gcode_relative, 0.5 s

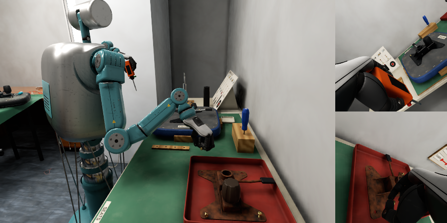R 254 -556 104, 0 -2 -100, 1 -100 2, 0, tips 18 37 106, 20 52 107, 7 45 65. L 416 252 347, 15 -15 -98, -69 69 -21, 36, tips 16 -22 124, 21 -73 126, 5 -74 125. Base. Camera -257 -992 492, 59 74 -32, 77 -64 -5

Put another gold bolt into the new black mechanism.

T1 G91 G1 X67.3 Y70.1 Z50.4 A-2.6 B0.1 C19.4 S0.0
T2 G91 G1 X0.0 Y0.0 Z0.0 A0.0 B0.0 C0.0 S21.1
